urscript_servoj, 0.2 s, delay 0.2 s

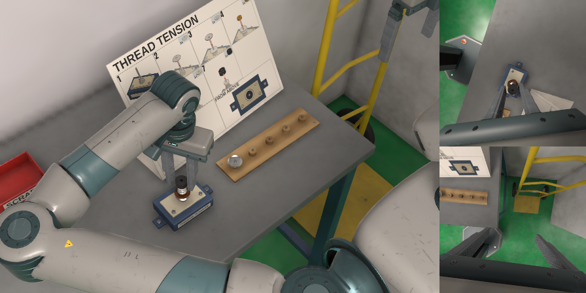R joints 108 70 -81 124 -70 107 -123, 439 -381 240, 0 0 -100, 0 -100 0, 128. L joints 88 43 -81 122 92 -97 -155, 502 183 106, 0 0 -100, 82 57 0, 36. Torso joints 615. Base. Camera -94 526 1097, 49 -37 -79, -59 -81 1
servoj([1.8847, 1.2201, -1.4209, 2.1580, -1.2237, 1.8733, -2.1410]) # right
rq_move(0) # right
servoj([1.5300, 0.7430, -1.4122, 2.1370, 1.6106, -1.6991, -2.7115]) # left
rq_move(183) # left
set_torso([0.615])
set_base([0.000, 0.000, 0.0000])

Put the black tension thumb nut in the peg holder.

servoj([1.5308, 0.7415, -1.4122, 2.1351, 1.6117, -1.7003, -2.7112]) # left
rq_move(254) # left
set_base([0.000, 0.000, -0.0003])
